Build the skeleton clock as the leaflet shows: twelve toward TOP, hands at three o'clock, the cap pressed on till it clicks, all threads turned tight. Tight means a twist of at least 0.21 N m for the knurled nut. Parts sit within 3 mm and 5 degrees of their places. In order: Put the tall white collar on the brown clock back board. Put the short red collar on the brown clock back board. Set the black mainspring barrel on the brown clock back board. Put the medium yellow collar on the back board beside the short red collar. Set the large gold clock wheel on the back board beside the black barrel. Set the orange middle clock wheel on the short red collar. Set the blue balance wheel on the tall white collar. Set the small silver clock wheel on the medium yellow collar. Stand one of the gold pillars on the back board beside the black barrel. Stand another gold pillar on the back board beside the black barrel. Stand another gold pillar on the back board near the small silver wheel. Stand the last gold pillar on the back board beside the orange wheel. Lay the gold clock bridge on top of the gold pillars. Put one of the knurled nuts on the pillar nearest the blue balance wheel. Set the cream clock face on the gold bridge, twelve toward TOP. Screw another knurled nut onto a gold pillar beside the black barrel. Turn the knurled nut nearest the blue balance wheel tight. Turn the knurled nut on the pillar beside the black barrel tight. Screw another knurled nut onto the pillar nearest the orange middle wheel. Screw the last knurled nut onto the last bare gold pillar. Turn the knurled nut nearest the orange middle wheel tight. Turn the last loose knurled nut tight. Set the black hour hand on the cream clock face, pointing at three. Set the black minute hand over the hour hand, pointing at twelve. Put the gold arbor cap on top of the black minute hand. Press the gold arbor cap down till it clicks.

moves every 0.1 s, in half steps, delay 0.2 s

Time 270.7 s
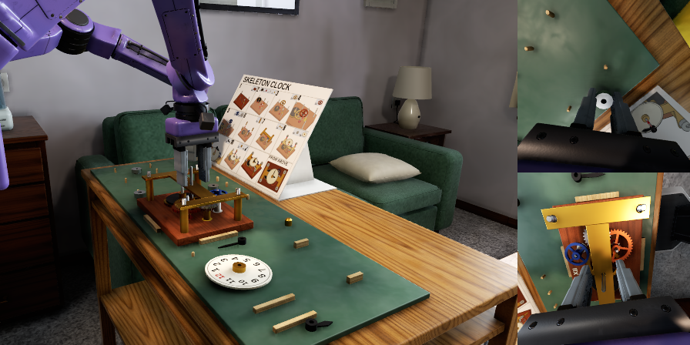C517 R469570460500600500425500434040e461463395 L456585560500600500538500592026e385496532

R557508378500418500500 L545474362500464500500e531450462
R556516377498418501500 L542474362498464501500
R555528379498420501500e523508399 L544474361498464501500
R554542382497422499500 L545476362498464501500
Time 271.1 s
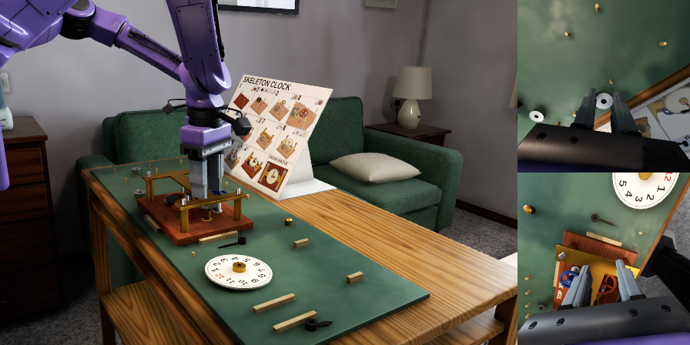C517 R479570441500600501461501408040e468462377 L463581538500600501520499598026e390488526

R552554386499424498500 L545476362500464500500
R549560393499428498500 L545476362500464500500
R544560400500434500500 L545474362500464500500e545470428
R539554415500442500500 L545474362499464498500
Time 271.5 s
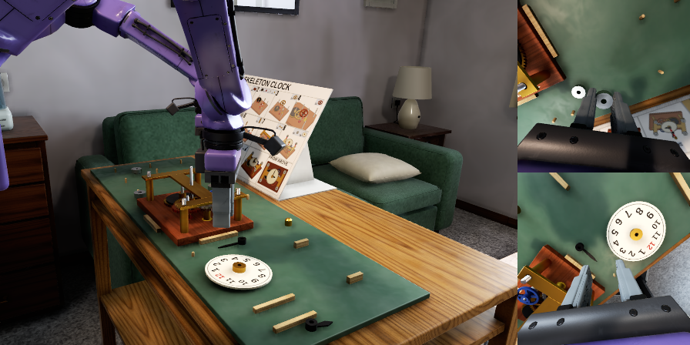C517 R488577422500600500504500400040e472466363 L471576516499600500499500600026e398481516

R529544433500454500500 L544474361499464498500
R521530454499468498500 L545476362499464498500
L545474362500464500500
R505508490 L545476362498464501500e536498413
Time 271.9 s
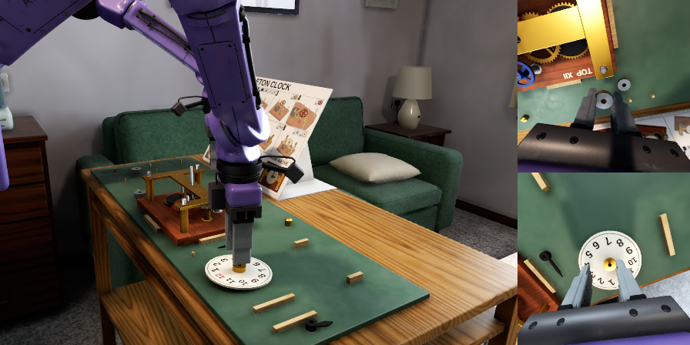C517 R493585410500600501532501405040e474471354 L478572493500600500479500598026e405478503

L545474362498464501500e536506413
R500502500 L542478366499466498500e531512417
L540482374499468498500e530524430
L533492393499474498500e526534451
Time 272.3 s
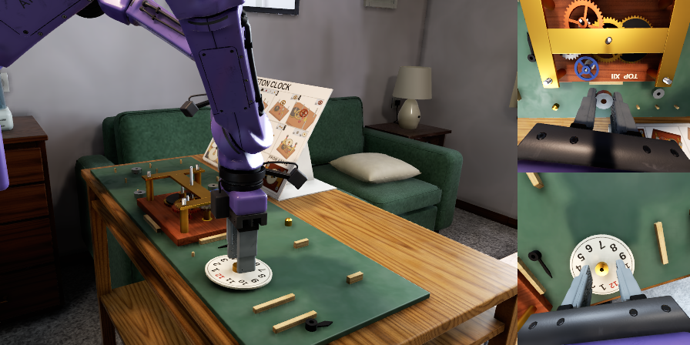C517 R494586409500600500535500406040e474471354 L486567471499600500459500591026e412479488

L525500419500480500500e522540470
L517508447500486500500e515532482
hold
hold
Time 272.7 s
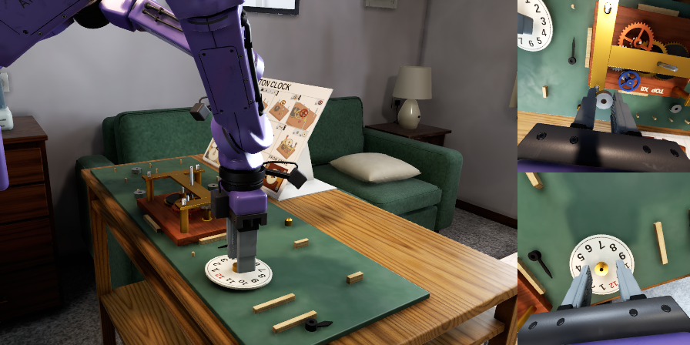C517 R494586408500600500535500406040e474471354 L491566456499600500448499585026e416485481

hold
hold
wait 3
L499502503
hold
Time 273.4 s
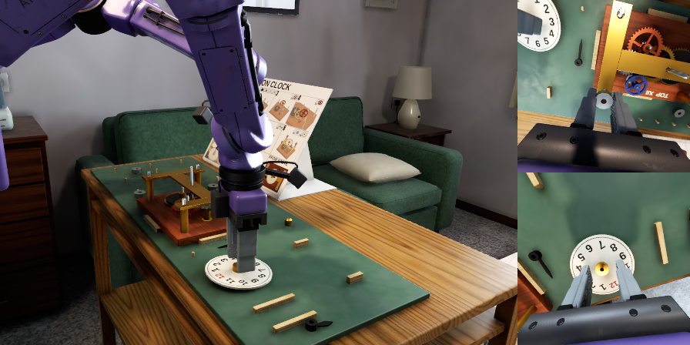C517 R494586409500600500535500406040e474471354 L491567454500600500447500584026e416486481

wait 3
L500506500
L500508500
L500510500
L500510500
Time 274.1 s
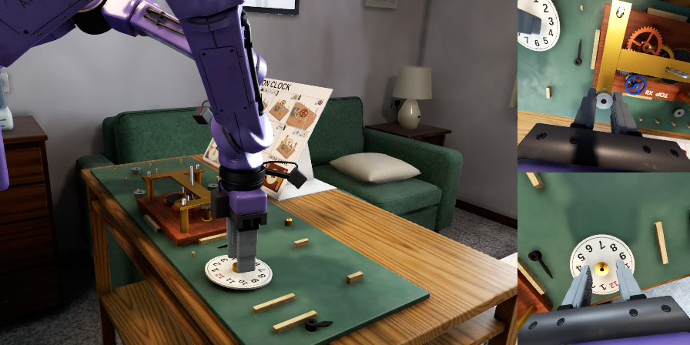C517 R494586409500600500535500406040e474471354 L491567455500600500447500584026e416486481

L500510500
L500510500e499506510
L500510500e500508512
L500510500e500508512
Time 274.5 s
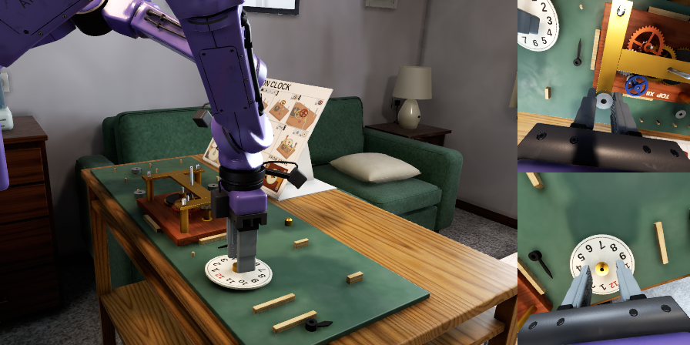C517 R494586409500600500535500406040e474471354 L491569455500600500447500585026e417487481

L500512500e500506507
L500510500
L500510500
L500508500
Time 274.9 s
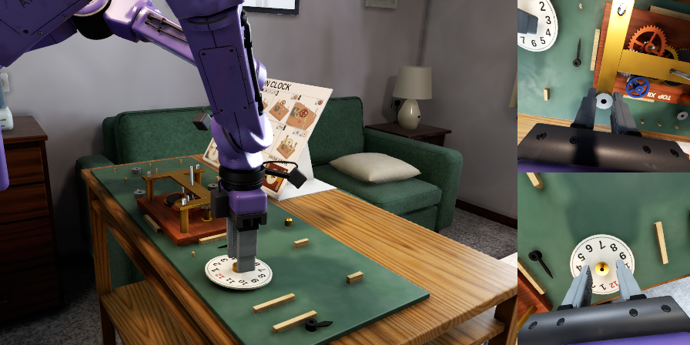C517 R494586409500600500535500406040e474471354 L491570455500600500447500585026e417489482

hold
L500504500
hold
hold
